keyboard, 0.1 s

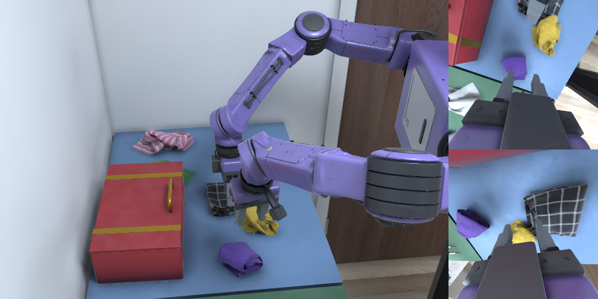R 3 816 968, 2 99 -13, -11 14 98, 50. L 45 741 807, -7 97 25, 96 -1 28, 39. Base. Camera 890, -1 57 82, 100 2 0

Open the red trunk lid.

-
